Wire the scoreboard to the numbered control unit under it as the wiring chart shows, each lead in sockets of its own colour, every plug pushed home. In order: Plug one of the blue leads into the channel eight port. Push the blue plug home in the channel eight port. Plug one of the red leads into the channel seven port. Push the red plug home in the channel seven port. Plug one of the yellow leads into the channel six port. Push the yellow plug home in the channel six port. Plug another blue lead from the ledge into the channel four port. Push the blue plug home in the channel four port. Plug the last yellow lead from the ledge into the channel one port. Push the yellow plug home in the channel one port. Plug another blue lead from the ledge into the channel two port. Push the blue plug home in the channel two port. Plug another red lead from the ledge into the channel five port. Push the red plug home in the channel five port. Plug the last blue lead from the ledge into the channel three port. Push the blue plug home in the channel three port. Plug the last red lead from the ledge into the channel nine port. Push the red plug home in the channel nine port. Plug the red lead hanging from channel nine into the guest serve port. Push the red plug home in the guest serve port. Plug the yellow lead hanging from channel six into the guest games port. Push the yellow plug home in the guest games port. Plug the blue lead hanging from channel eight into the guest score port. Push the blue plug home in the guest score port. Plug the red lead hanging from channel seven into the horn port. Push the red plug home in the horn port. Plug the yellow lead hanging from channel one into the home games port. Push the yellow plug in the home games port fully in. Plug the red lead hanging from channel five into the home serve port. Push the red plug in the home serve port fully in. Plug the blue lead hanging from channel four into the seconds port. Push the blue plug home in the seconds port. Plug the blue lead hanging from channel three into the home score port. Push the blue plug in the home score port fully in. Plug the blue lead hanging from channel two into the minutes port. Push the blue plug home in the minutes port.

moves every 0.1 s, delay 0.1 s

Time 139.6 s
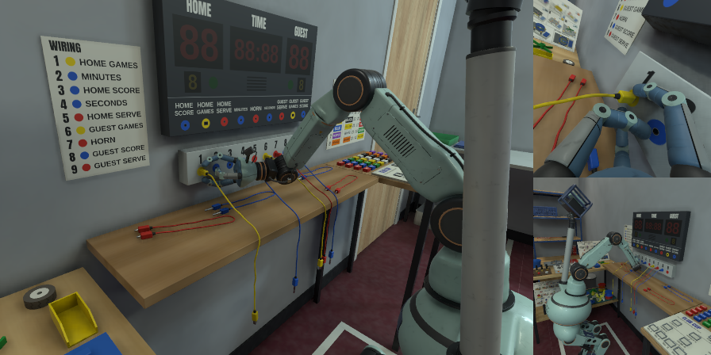C519 R458575463405500469469500595038t500529602i523513647m477513647e557509443

hold
hold
hold
hold
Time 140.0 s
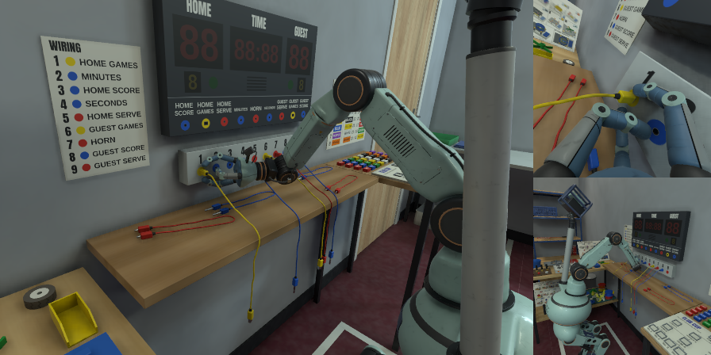C519 R458575463405500469469500595039t500529602i523513647m477513647e557509443

hold
hold
hold
hold
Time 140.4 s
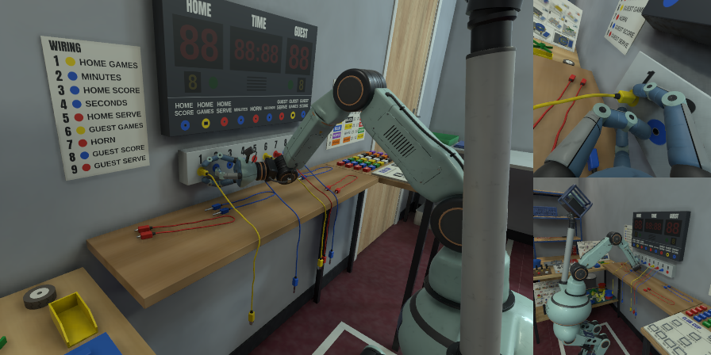C519 R458575463405500469469500595039t500529602i523513647m477513647e557509443

hold
hold
hold
hold
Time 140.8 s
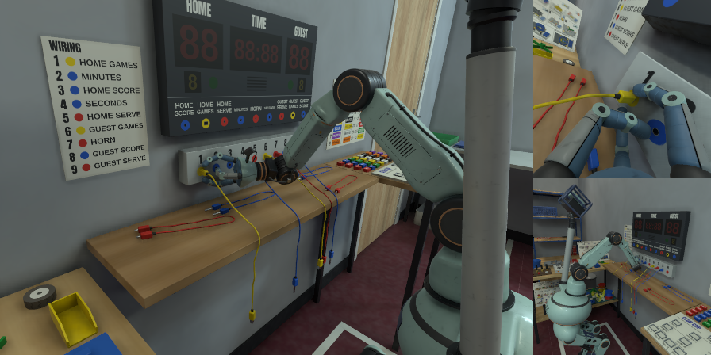C519 R458575463405500469469500595038t500529602i523513647m477513647e557509443

hold
hold
hold
hold
